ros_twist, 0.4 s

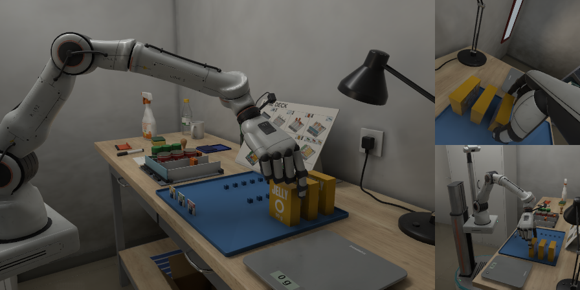R 575 -527 105, 21 -5 -98, -25 -97 0, 68, tips 21 5 177, 21 127 178, 9 62 105, -14 57 93, -31 56 84. Base. Camera -159 -1023 423, 68 70 -23, 71 -70 -2

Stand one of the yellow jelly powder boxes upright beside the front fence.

twist: {linear: {x: -0.001, y: 0.004, z: -0.001}, angular: {x: 0.00, y: 0.00, z: 0.00}}
gripper: {position: 0.068}
thumb: {thumb_x: 0.000, thumb_y: 0.000, thumb_z: 0.000}
index: {index_x: 0.000, index_y: 0.000, index_z: 0.000}
middle: {middle_x: 0.000, middle_y: 0.000, middle_z: 0.000}
ring: {ring_x: 0.000, ring_y: 0.000, ring_z: 0.000}
little: {little_x: 0.000, little_y: 0.000, little_z: 0.000}
cmd_vel: {linear: {x: 0.000, y: 0.000}, angular: {z: 0.000}}
